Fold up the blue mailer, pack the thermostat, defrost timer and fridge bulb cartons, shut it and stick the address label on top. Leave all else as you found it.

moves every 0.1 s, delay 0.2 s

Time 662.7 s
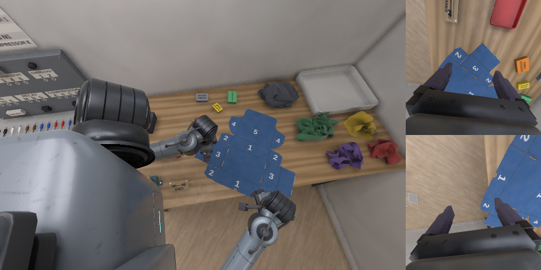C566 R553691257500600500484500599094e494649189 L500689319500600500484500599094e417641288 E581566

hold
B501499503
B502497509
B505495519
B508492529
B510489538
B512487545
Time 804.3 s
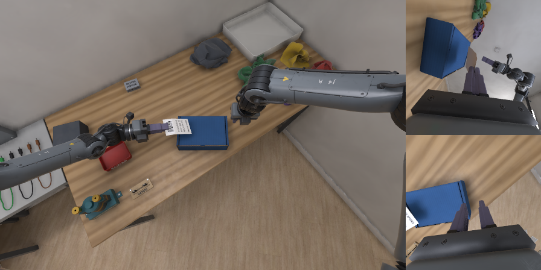C569 R536665332500599517600500499028e588557287 L469667327596521517520402507000e381598264 E500569

L539510506502508499500
L527508504501504500500
L513505502
L504502500500500500500
hold
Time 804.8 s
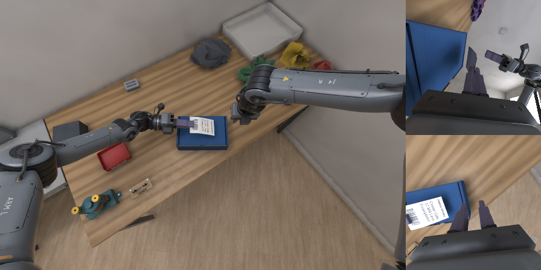C569 R536665332500598517600500499028e588557287 L491672330598518500518402500000e398605273 E500569

hold
hold
hold
L499506500
L499512500
L501513500500500501500
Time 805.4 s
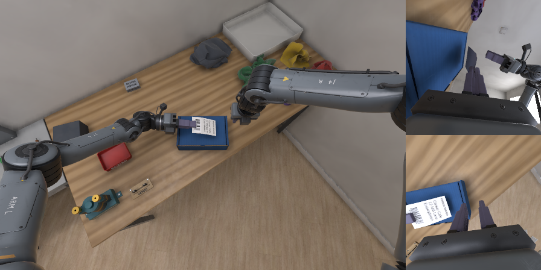C569 R536665332500599517600500499028e588557287 L491673330598517500517402500000e398606272 E500569

R497501500 L501511500500500503500
R482507499 L500511500500500507500
R465513497 L498511501500500511500
R451519497500499500500 L496512500500500515500
R446522497 L496512500500500516500
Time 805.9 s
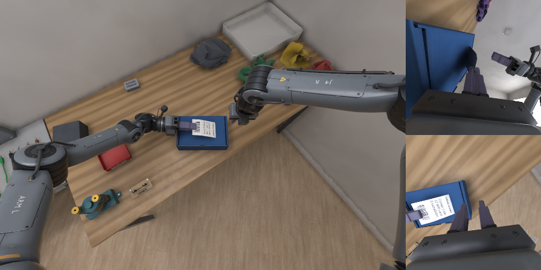C569 R530667332500599517600500499028e582560289 L491679330597525500525403500000e400605274 E500569

R450526496 L497510500500500514500
R459528497 L497508500500500512500e504481511
R475527498 L498505500500500508500
R488523499501499500500 L499502500500500504500
R496517500
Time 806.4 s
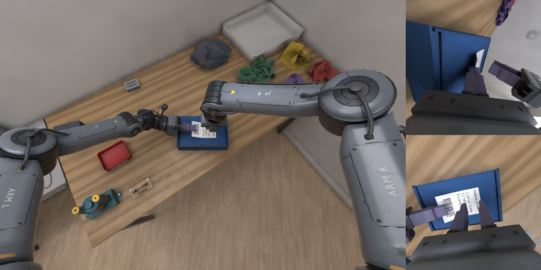C569 R505681330500599517600500500028e560572292 L489685330588548501548412500000e401595279 E500569

R499512500
R501508500
R501506500
L500499500499500500500
hold
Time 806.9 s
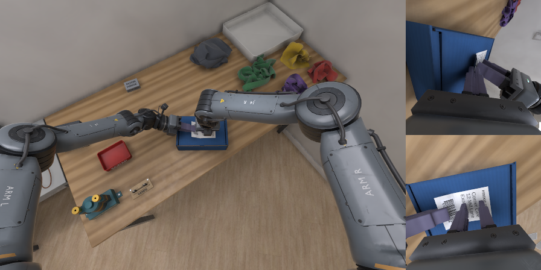C569 R503687330500598518600500501028e558576292 L489685330586550501550414499000e401594280 E500569

R501505500
hold
L500500500500500500500
hold
hold
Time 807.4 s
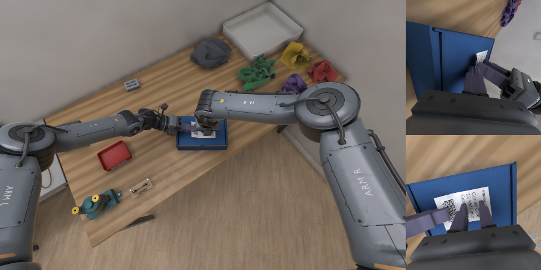C569 R503688330500598517600500501028e558576292 L489685330586551501551414499000e401594280 E500569

hold
L500500500500500500500
hold
hold
hold
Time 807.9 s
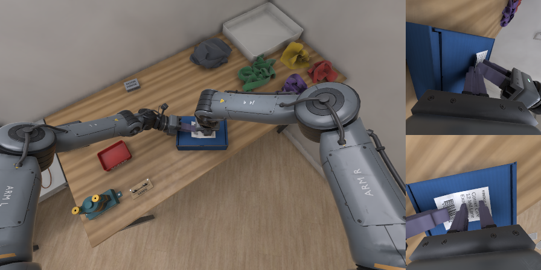C569 R503688330500598517600500501028e558576292 L489685330586551501551414498000e401594280 E500569

L500500500500500500510
L500500500500500500507
hold
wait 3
L500501499500500500509
L501499499499500500500
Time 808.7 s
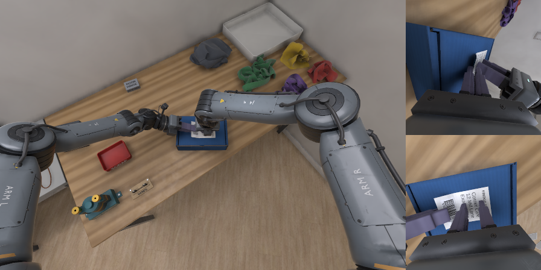C569 R503688330500598517600500501028e558576292 L489685331586551502551414498005e401594280 E500569

L501497499498500499500
L502496499
L502497499
L499496500
L493495500
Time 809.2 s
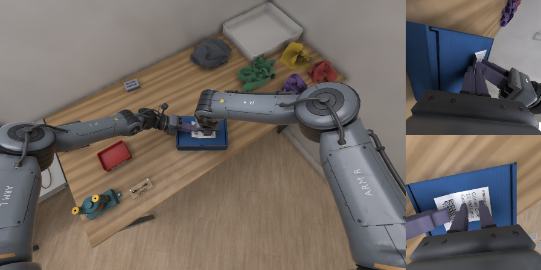C569 R503688330500598517600500501028e558576292 L490684330586550501550414500014e401593280 E500569

L486492500
L480489500499500500519
L473488499499500502500
L465488499500500506527e477480492
R501500499 L460484499500500510500e475475491
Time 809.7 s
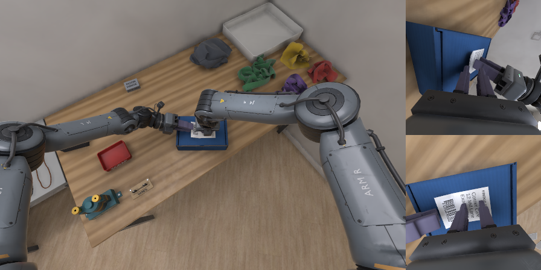C569 R503688330500598517600500501028e558576292 L483680330586551501551414501033e394588278 E500569

R500491500 L460477499500501512513e476468490
R490487501 L467475500500501511500e481470491
R477489501 L477479501500500508500e486479492
R475498499 L487487499e491490494
R484506499 L495495499e497497499
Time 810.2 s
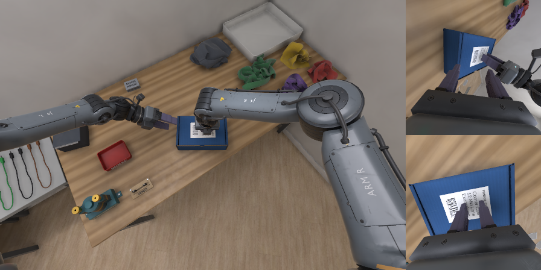C569 R500684331500598518600500501028e554575292 L463669330576565501565424500060e382574272 E500569

R494510500 L500499500e500499500
R499510500 Le501500502
R499509500
R500507500
R500506500
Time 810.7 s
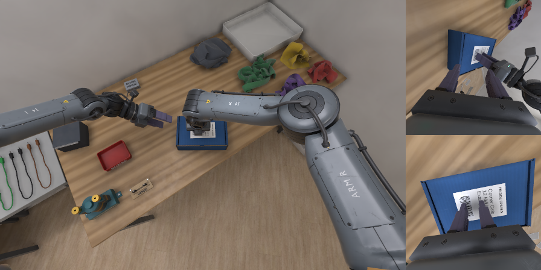C569 R494687330500598518600500501028e549577291 L461666330575567501567425500060e381573272 E500569

hold
hold
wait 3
L499499499
hold
hold
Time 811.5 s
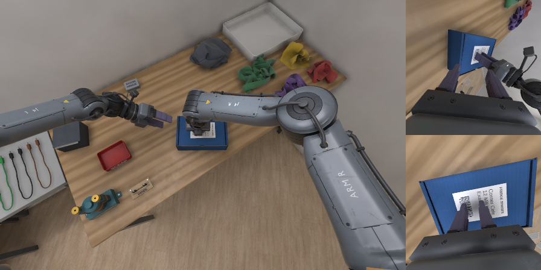C569 R494687330500599517600500501028e549578291 L461666330575567501567425500060e381573272 E500569

R500503500
R502490500
R506474499500500500514
R521464498
R538466495500500500526
R549475492
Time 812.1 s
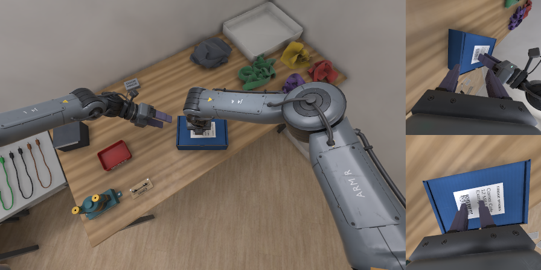C569 R495682330500599517600500501028e552574292 L461666330575567501567425500060e381572272 E500569

R554484491500500500521e551480495
R555489491
R554491491499500500504
R549492492
R542493494
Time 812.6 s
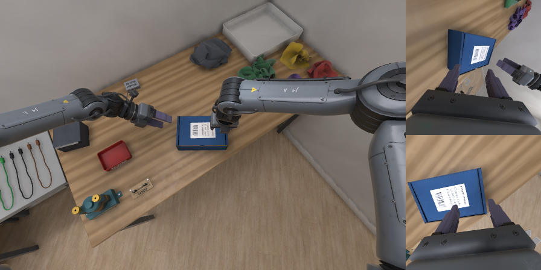C569 R524669326500598518600500501071e585561288 L461667330575567501567425500060e381573272 E500569

R531495495
R522496496
R512498498
hold
R500500500
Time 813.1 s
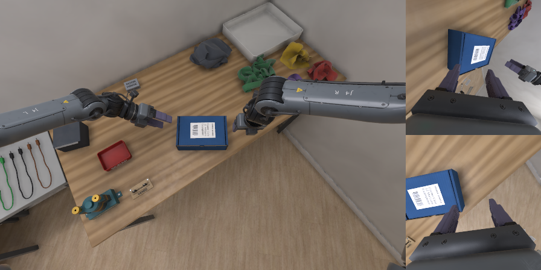C569 R542666323500599517600500501071e599558283 L461667330575567501567425500060e381573272 E500569

hold
hold
hold
hold
hold
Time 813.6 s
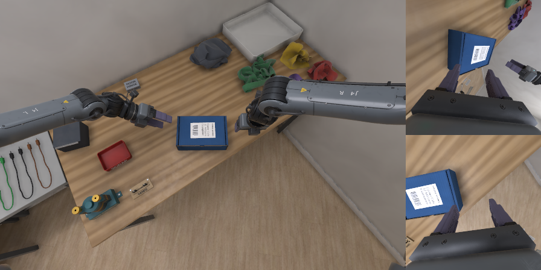C569 R542666322500599517600500501071e599558283 L461667330575567501567425500060e381573272 E500569

hold
hold
hold
hold
hold
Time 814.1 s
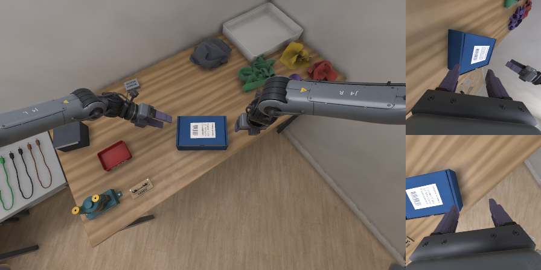C569 R542666322500599517600500501071e599558283 L461667330575567501567425500060e381573272 E500569

done
